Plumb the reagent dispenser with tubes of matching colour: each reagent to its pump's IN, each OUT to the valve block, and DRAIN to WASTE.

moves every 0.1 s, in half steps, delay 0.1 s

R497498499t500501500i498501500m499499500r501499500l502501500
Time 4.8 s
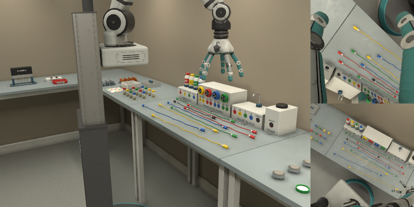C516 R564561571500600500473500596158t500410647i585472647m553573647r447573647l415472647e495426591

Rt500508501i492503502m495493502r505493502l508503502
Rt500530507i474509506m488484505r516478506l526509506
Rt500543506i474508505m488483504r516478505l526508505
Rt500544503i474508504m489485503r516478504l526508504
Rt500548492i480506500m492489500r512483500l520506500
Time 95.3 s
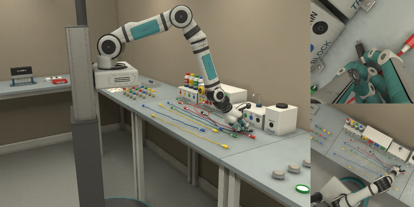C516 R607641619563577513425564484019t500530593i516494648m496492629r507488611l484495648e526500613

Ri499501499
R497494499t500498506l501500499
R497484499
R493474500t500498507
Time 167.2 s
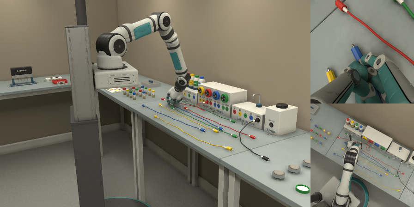C516 R519642753469577556537564433020t500530591i509497648m496491628r507488610l491497648e502506680

Ri496501497l506501496
Ri498500498l505501497
R499498498
hold
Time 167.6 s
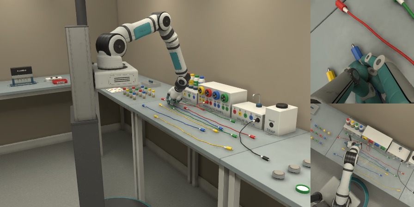C516 R518642753469577556537564433020t500530591i510497648m496491628r507488610l491497647e502506680

R499494498
R499492498t500498508i496500498l502500498
R499490498i494501497l503500498
R499486498t500498507i492501496
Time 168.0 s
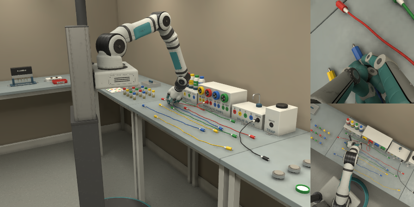C516 R519641753469577556537564433020t500530591i510497647m496491628r507488611l491497647e502505680

R499480498i492501495l505501497
R498476497i492500496l507501497
R498474497t500497507i492500496l507500497
R499472498
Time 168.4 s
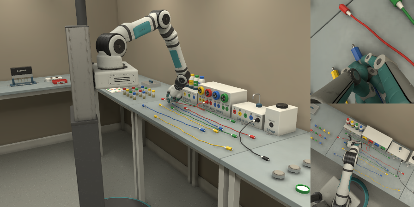C516 R518637753469577556537564433020t500530591i508497647m496491628r507488610l490498648e501501679

R499480498
R499488498
hold
hold
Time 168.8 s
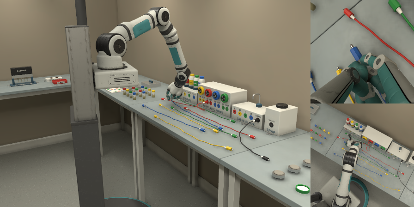C516 R518634753469577556537564433020t500530592i508497647m496491628r507488610l490498648e500499679

hold
R499490498496508500500
R500482496491520501500
R505476492487534501500
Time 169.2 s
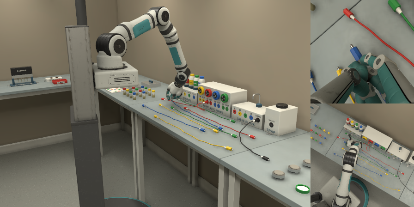C516 R519633753471578556534563430019t500530591i508497647m496491628r507488611l490498648e499497679

R512476488482546501500
R520480483479554501500
R527484479481558500500
R532490479484558500500
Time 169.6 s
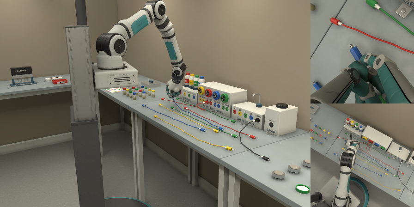C516 R523630751489585552506553415020t500530591i508496647m496491628r507488610l490498648e494488678

R533492478486560499500
R535494477487560498500
R533494478489560497500
R535496484492562495500
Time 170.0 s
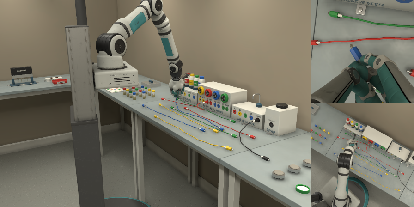C516 R532628745513590542464543418019t500530591i508496647m496491628r507488611l490498648e490485678

R535498488496562493500
R534504498499560491500
R534508506503558489500
R529510513506552487500
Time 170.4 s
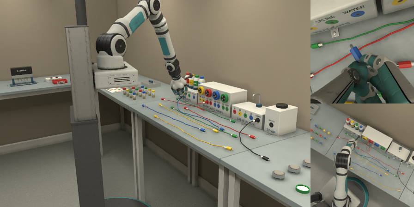C516 R539629745532589532437545437019t500530591i508496647m496491628r507488611l490498648e487487682

R524508513507542489500
R516504511507530491500
R511502507506520494500
R507500503504510495500
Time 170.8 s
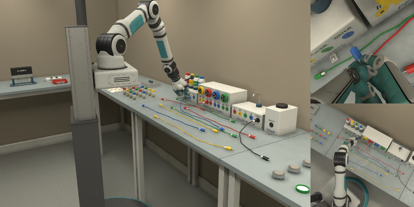C516 R545631747547585524425553460020t500530592i508496647m496491628r507488610l490498648e486491686

R502498499502504499500
R498498497
hold
hold
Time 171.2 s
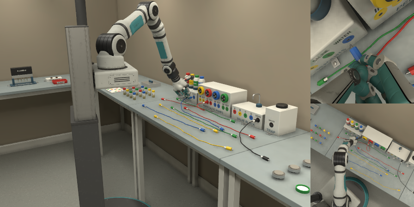C516 R545631748547585524424553462019t500530591i508496647m496491628r507488611l490498648e486492686

hold
hold
R498500497
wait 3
R504496500501502502500
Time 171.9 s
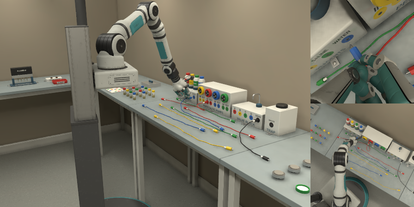C516 R545631748547585524424553462019t500530591i508496647m496491628r507488610l490498648e486492686

R508494502500504504500
R509494504500504504500
R508496502
R508498502
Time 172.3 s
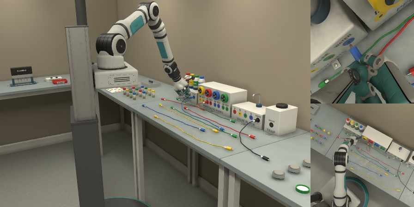C516 R547631749546586523422551464019t500530591i508496647m496491628r507488611l490498648e487493686

R505498501
R504496500505500492500
R506496499508500486500
R505498501510500482500
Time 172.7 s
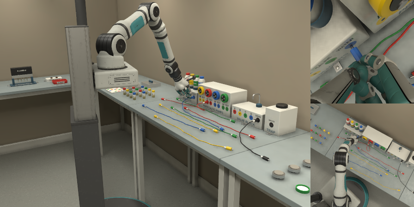C516 R548631749549584525424554465019t500530592i508497647m496491628r507488610l490499648e487493686

R508498502513500478500
R509498504513500476500t500498508i502500501l500499500
R504498502511500479500t500498507
Rr503498493
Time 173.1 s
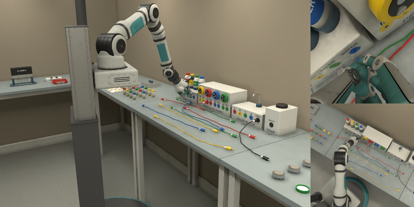C516 R551630750561573531433568470019t500530591i506497646m496491629r507488611l492498647e486496688

R499496498
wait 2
Rt500498508
hold
R495498496t500498508
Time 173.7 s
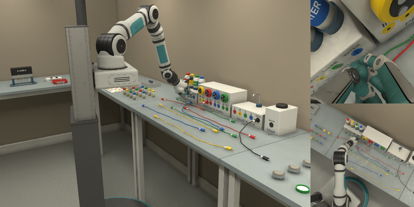C516 R551630750563571532435570471020t500531593i507497647m496491628r507488611l492498647e486496688

R492498495
hold
Rt500497506
Rt500497506
hold
Ri504499501l497499501
hold
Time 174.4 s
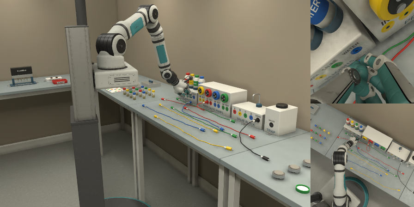C516 R550630750563571532435570470019t500530592i507497647m496492629r507488611l492498647e485496688

Rt500498508l497499501
Ri504499500l497499500
Rt500498508l497499501
Ri504499500l497499500
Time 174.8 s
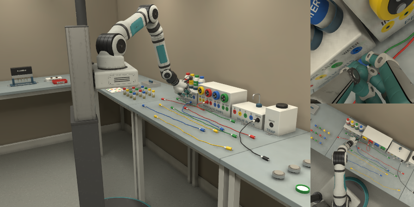C516 R550630750563571532435570470020t500531593i512496647m496491629r507488611l489496647e485496688

Rl497499500
Rt500497506i503499500l497499500
Ri501500499r503498493l497499500
Rt500497506
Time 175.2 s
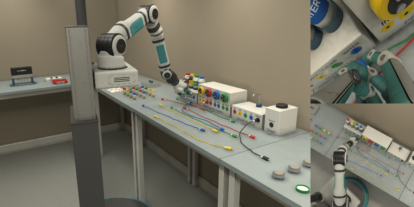C516 R550630750563571532435570470019t500530592i515495647m496492629r507488611l485495648e485496688

Rl499500499
Rl500500499
Rt500498507
R497496495501498502500t500498508
R488494491499496505500
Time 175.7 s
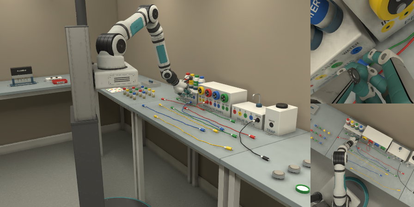C516 R550630750561572533435570470020t500531593i515495646m496492629r507488611l484495647e486495688

R481494488495494508500
R479492489493492509500
R484494489495494508500t500497506
R490496492t500497506
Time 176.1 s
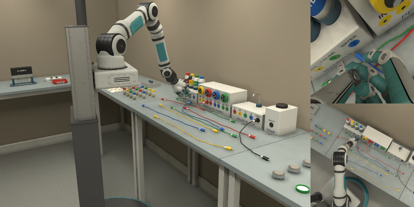C516 R546629748556576532433565465019t500531592i515495646m496492629r507488611l484495647e485492686

hold
hold
hold
R502502499500494500500t500498508
R503508501500488500500
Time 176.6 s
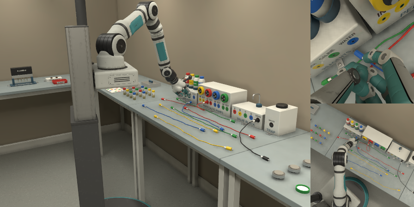C516 R546630748556576533433565464019t500530592i515495646m496492629r507488611l484495647e485492686

R503516501498480501500t500498508
R504520502499474498500
R507522503499470498500
R507524503499470498500t500497506
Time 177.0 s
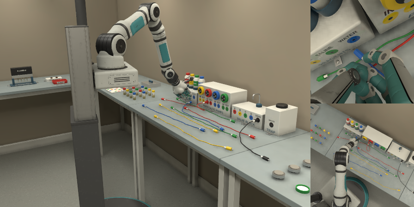C516 R547634749549577541441564451019t500531592i515495646m496492629r507488611l484495647e490495685

R503520505497478499500t500497506
R501512502497488499500
hold
hold
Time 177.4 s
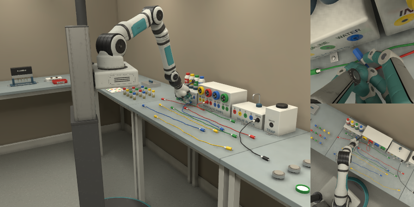C516 R547638750545577545447564444019t500530592i515495646m496492629r507488611l484495647e492498685

Rt500498508
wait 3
R499496498
Rt500497506
Rt500497506
hold
hold
R499504498502504499500
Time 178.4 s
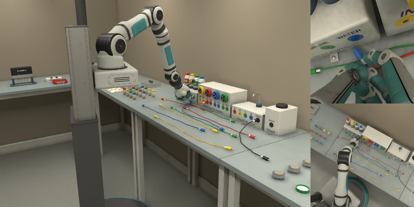C516 R547637750545577545447564444019t500530592i515495646m496492629r507488611l484495647e492498685

R500512500502508499500t500498508
R498516501503510501500
R498514501501510502500t500498508
R500506500500506500500
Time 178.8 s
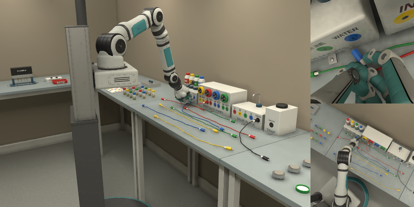C516 R548640751547577544444564448019t500531593i515495646m496492629r507488611l484495647e491501687

hold
Rt500497506
Rt500497506
Ri496501500l504501500
hold
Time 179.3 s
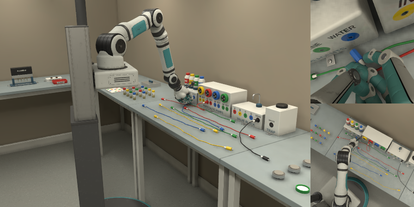C516 R548641751548577543443564449019t500530592i514496646m496492629r507488611l486495647e491501687

hold
Rt500498508i496501500l504501500
hold
Ri496501500l504501500
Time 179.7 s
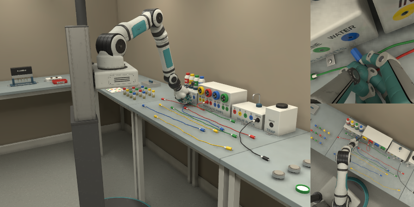C516 R548641751548577543443564449019t500531593i511496647m496492629r507488611l488496647e491501687

hold
hold
Rt500497506i496501499l504501499
Rt500497506l505501498
Ri495501499l506501498
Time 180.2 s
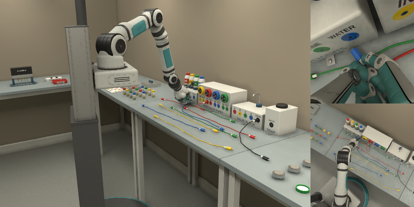C516 R548641751548577543443564449019t500530592i510497648m496492629r507488611l490498648e491501687

Ri493502497l508500496
hold
hold
R495494496t500498508i500500499l502498499
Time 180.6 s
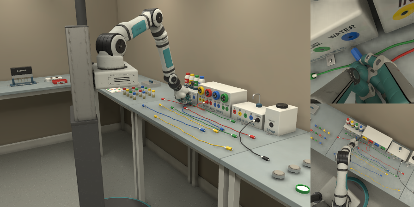C516 R548641751548577543443564449019t500530592i510497648m496492629r507488611l491499648e491501687

R490488492500504500500i500499500
R482482490500508500500i501498500
R477478488502510499500i500498499
R476480487500510500500t500497506i498500498
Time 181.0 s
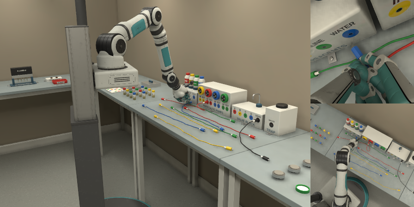C516 R544638749550576541441564452019t500531592i510496648m496492629r507488611l492497647e489498687

R482484490500508500500i498501498
R491490493t500497506i498502499
R495496496500502500500
hold
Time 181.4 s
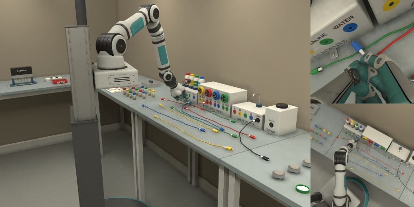C516 R542636748552577539439564454019t500530592i508497646m496492629r507488611l492497647e487495687

Rt500498507
Rt500498508i503499501l496499501
hold
Ri503499500
Ri504499501l496499501
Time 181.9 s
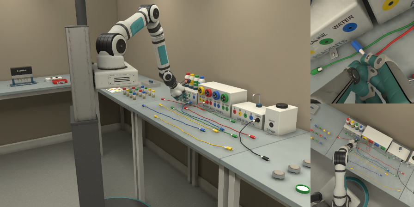C516 R542636748552577538439564454019t500530593i510497647m496492629r507488611l489496648e487495687

Rt500497506l496499500
Ri504499500
Rt500497506i503499500l496499500
Ri503499501
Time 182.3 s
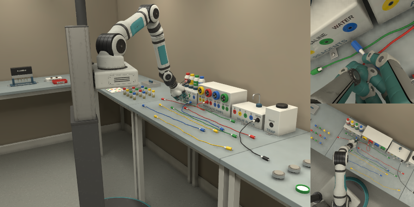C516 R542636748552577538439564454019t500530592i513496647m496492629r507488611l485495648e487495687

Ri502499500l499500499
Rt500498508
hold
Rt500498508
hold
R501498497
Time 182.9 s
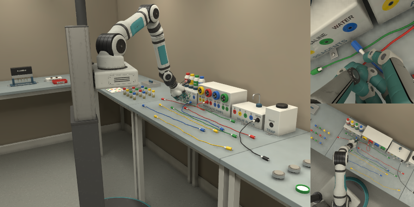C516 R542636748552577538439564454019t500531593i515495647m496492629r507488611l484495647e487495687

R507502500498500504500t500497506
R512506505494498506500t500497506m495496494
R517512506493498509500
R517518506494498510500
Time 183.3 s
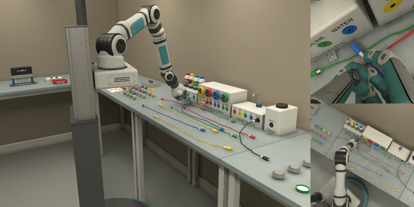C516 R545639749547580536436559451019t500530592i515495647m496492629r507488611l484495647e488497687

R514518503497498507500
R508514502t500498508
R502508499
hold
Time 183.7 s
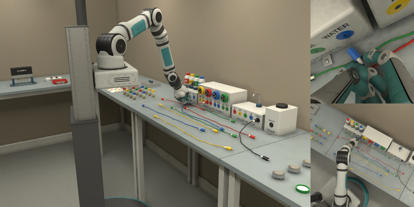C516 R547642750546582535435558450019t500530594i515495647m496492629r507488611l484495647e490501687

hold
Ri496501500l504501500
Rt500497506r503498493
Rt500497506
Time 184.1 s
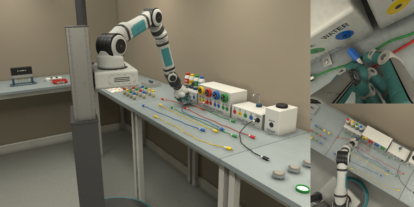C516 R547642750546582535435558450019t500530592i513496647m496492629r507488611l487496647e490501687

Ri497501500l504501500
Ri497501500
Ri497501500l504501500
Rt500498507i496501499
